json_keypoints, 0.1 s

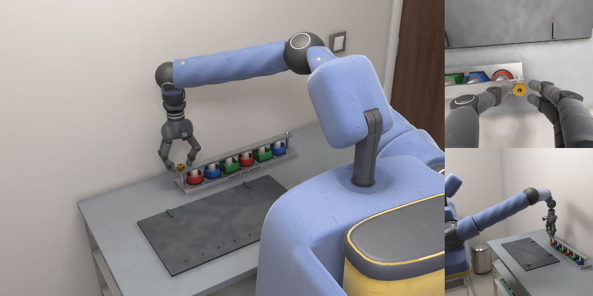R 896 131 908, -1 1 -100, 1 100 1, 36, tips 0 -31 176, 15 28 178, -15 28 177. Base. Camera -563 487 1822, 82 -29 -50, -36 -93 -6
{"arm": {"points": [897.2, 129.1, 1028.1, 896.2, 102.4, 907.8, 896.7, 158.9, 908.5], "thumb": [0.0, -31.0, 176.0], "index": [15.2, 27.9, 178.1], "middle": [-15.2, 28.1, 177.4]}, "base": [0.0, 0.0, 0.000]}

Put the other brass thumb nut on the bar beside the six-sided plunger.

{"arm": {"points": [893.3, 127.0, 1046.9, 893.4, 100.0, 926.8, 892.4, 155.5, 927.1], "thumb": [0.0, -30.0, 176.5], "middle": [-15.2, 28.2, 178.3]}}
